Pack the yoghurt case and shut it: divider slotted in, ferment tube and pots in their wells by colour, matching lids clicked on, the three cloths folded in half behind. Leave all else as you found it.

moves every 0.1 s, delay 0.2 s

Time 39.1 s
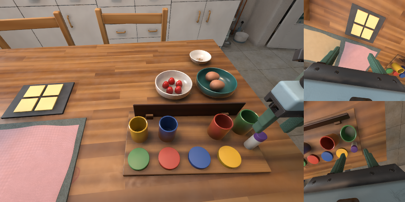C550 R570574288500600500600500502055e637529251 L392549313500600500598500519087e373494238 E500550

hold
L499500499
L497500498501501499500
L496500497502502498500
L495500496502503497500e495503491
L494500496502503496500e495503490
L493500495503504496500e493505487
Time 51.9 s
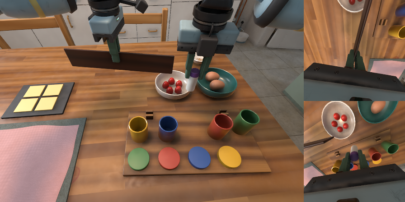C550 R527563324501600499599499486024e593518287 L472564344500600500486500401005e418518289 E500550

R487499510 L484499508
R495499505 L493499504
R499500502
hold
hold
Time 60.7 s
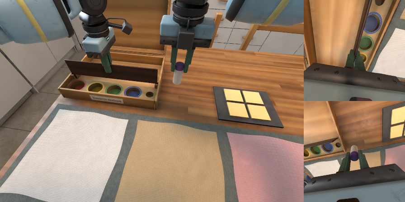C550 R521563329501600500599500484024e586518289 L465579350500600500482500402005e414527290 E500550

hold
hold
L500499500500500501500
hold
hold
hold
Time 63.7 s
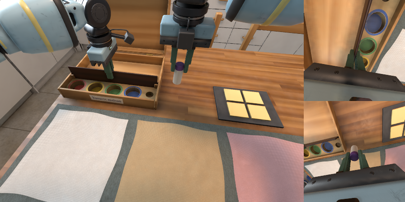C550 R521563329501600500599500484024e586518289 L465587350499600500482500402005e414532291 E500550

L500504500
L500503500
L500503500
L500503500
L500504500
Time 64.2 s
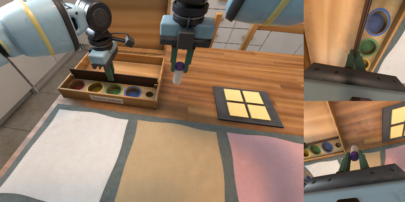C550 R521563329501600500599500484024e586518289 L465589350500600500482500402005e414533291 E500550

L500500500500500500500
hold
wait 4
L500500500500500501522
hold
hold
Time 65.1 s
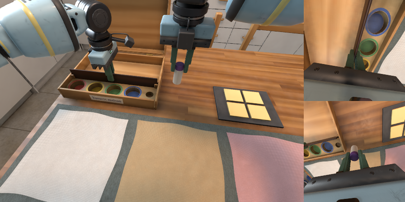C550 R521563329501600500599500484024e586518289 L465589350500600500482500402005e414533291 E500550

hold
hold
hold
L500491500
L500480499500500500506
L499473499
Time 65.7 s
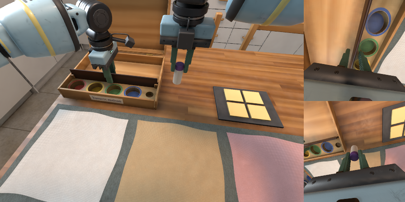C550 R521563329501600500599500484024e586518289 L465589350499600500482500402027e414532291 E500550

L498472498500498500508
L496478496500492499500
L493486493500487499503
L490491492500485500500
R499500500 L491493491499484500500e488493494
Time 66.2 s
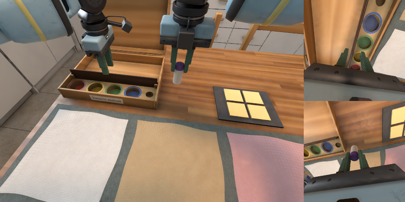C550 R521563329500600500599500484024e586518289 L463576348500600501490501400039e411527289 E500550

R495501501 L491494490499484500500e488492494
R489502502 L491494491500484500506
R483504503 L490494491500484500500
R479504505 L490493491499484500500
R478505505 L491493491499484500500
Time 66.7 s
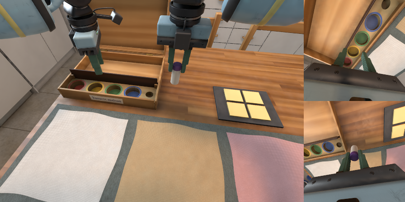C550 R517563330501600500599499484024e581519290 L458572344500600501521501402045e405524286 E500550

R479505504 L491493491500484500505
R479504504 L491493491500484500500
R479504504 L490493491500484500503
R480507504 L490494491500484500500
R484510504 L491494491499484499503
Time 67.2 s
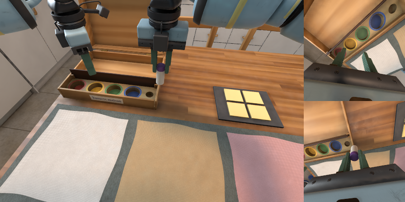C550 R507565332501600500599499484024e572520292 L454569339499600500547501412050e400523283 E500550

R490514502500500501500e492503502 L491493491499484499500e490493492
R495518501 L491493491500484500503
R498520500 L491493491500485500500
R499521500 L490494491499485500503
R500517501 L490494491499484500500
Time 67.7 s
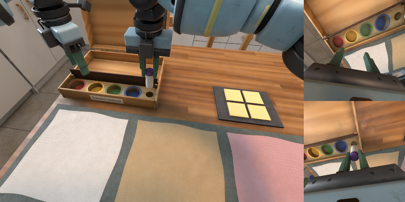C550 R499573333500600500599500484024e565524293 L448565334500600501573500432059e393520278 E500550

R500511501 L491494491500484500503
R500505500 L491493491500484500500
L491493491500484500500
L493495493500488500500
L495497496499493500500
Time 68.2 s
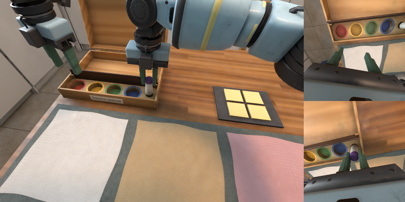C550 R499580334500600500599500484024e565527294 L443561329500600500590500457065e387519274 E500550

L498498498499496500500
hold
hold
hold
R501500500
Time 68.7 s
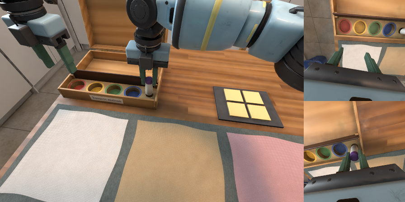C550 R499579334500600500599500484024e565527294 L441560327500600500594500467065e386519273 E500550

R502501500
hold
R500502500
R500503500
R500503500
R500503500
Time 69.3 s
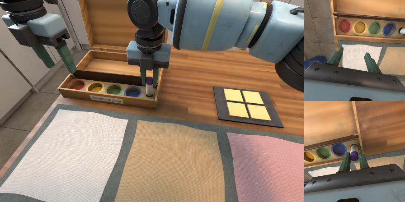C550 R500580333500600500599500484024e566527294 L441560327500600500594500467065e386519273 E500550

R500504500
R500505500
R500505500
R500505500
R500506500
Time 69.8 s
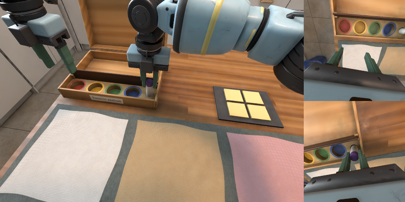C550 R500583333500600500599500484024e566529294 L441560327500600500594500467065e386519273 E500550

R500506500
R500505500
R500504500
R500504500
R500503500
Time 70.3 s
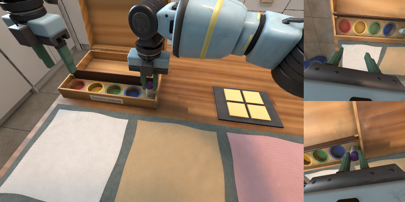C550 R500585333500600500599500484024e566530294 L441560327500600500594500467065e386519273 E500550

R500503500
R501503500
R501504500
R500504500
R500500500
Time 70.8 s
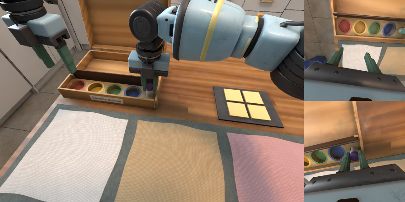C550 R500587333500600500599500484024e566531294 L441560327500600500594500467065e386519273 E500550

hold
hold
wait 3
R500500500500500500515
R499500500
hold
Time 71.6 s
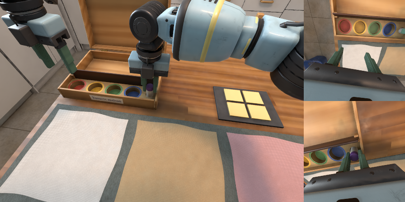C550 R500587333500600500599500484033e566531294 L441560327500600500594500467065e386519273 E500550

hold
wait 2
R500489500 L507501497500499500500
R500477500500500500507 L514502493500497500500
R501467499 L520503490500496500500
R503464498500500500508 L524504488500496500500
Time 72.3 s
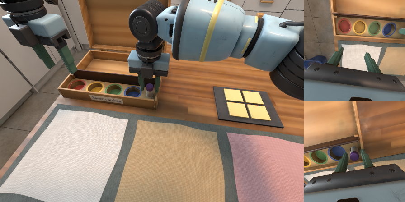C550 R500584333500600500599500484039e566529294 L443560326500600500595500468065e387518274 E500550

R511469497 L526504487500495500500
R520478493500498500500e521487497 L527504487500495500500
R530489489500497500500e532491495 L527504488499495500500
R538497487500497499504e539496494 L526505487499495500500
R540501486499497500500e542501492 L525505487500496500500
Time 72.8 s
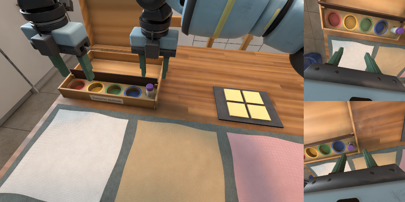C550 R504570332500600500599500485051e571523293 L455562320500600500597500476065e391518277 E500550

R540501486499497500500 L526504487500496500503
R541501485499497500500 L526504487500495500500e515494507
R541501486500497500504 L526504487500495500500
R540501486500496500500 L526503488500495500500
R540501486499496499500 L526504488500495500500
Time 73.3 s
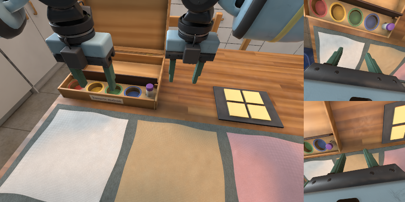C550 R528569323500600500600500491059e598523286 L470565312500600500599500485068e400515282 E500550

R540500486499497499500e535500479 L526504488500495500500
R540500486500497500505 L526504487500495500500
R541500485500497500500 L526504487500496500500
R541502485499497499500 L526504487500496500500
R540501486499497499500 L527504488500495499500e520495505
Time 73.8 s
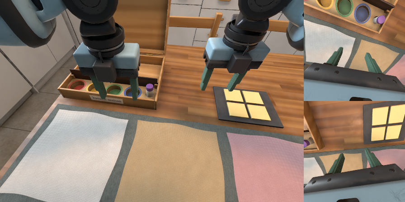C550 R550569316500600501600500498064e617525274 L485567305499600500600501495068e411514286 E500550

R540500486500496500504 L527504488500495499500
R540500486500496500500 L526504487500495500500
R539501486500497500500 L525504488499495500500
R530501490500498500500 L519503491499497500500
R519500493e510500484 L512502494500498500500
